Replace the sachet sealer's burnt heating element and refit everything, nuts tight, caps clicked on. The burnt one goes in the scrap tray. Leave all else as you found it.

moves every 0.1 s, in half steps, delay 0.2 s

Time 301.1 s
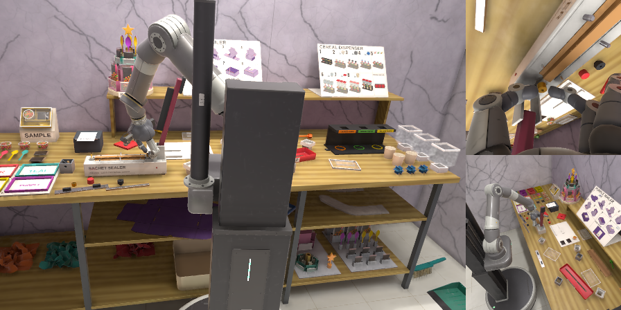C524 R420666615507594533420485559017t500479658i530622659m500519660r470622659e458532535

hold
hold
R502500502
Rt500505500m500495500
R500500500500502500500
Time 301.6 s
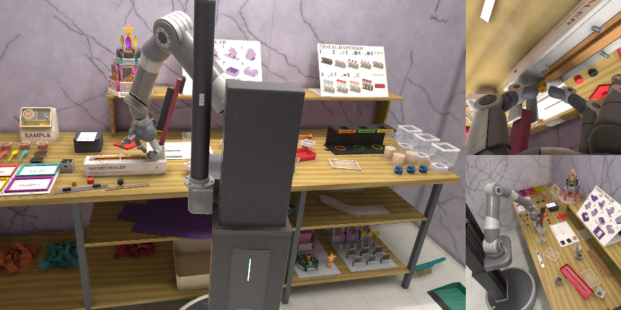C524 R420665614505594534416485552016t500479658i530624657m500519660r470624657e460530536

R500500500500506500500t500499500
R498500502500508500500t500498499m500495500
R498500502500530500500t500502499m500497499
R500500502500568500500t500507497i500496503m500493496r500494505e452540477
R500500502500592500500t500510495i500493506m500489492r500493506
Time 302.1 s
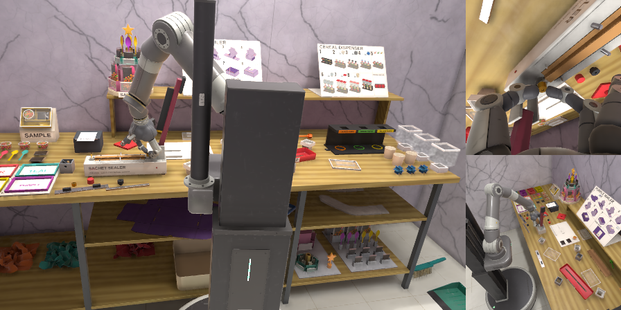C524 R420665615506594533418486555011t500480658i530624657m500514660r470624657e459531536

R498500504500598500500i500492506m500487491r500492506
R497500506500600500500t500510495i500492506m500485491r500492506
R497500506500600498500i500492506r500492506
R497500506500598498500i500492505r500492505
R499500506500598500500i500492505r500492505
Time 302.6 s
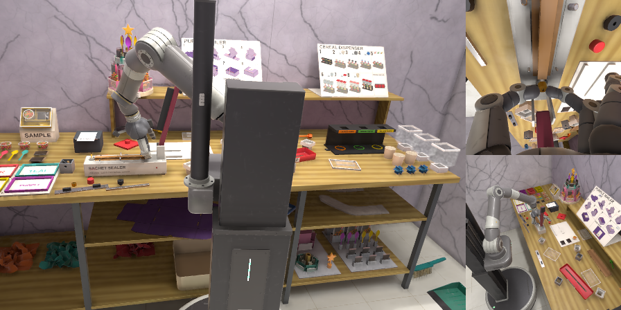C524 R420665615530594515496486599010t500481658i530614665m500514661r470614665e444548536

R500500504502576500500i500492505r500492505
R500500504500536500500t500509495i500492505r500492505
R500500502i500492505r500492504
hold
Rr500495502
